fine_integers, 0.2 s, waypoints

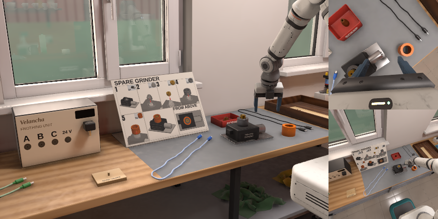R 606 -142 131, 25 -22 -94, -57 -82 4, 83. Base. Camera -435 893 525, 86 -44 -27, -46 -89 -2
60647,-14197,13112,28321,-8821,4631,8342,0,0,0

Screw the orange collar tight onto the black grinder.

59014,-18948,11374,28963,-9488,2457,8342,6,0,1
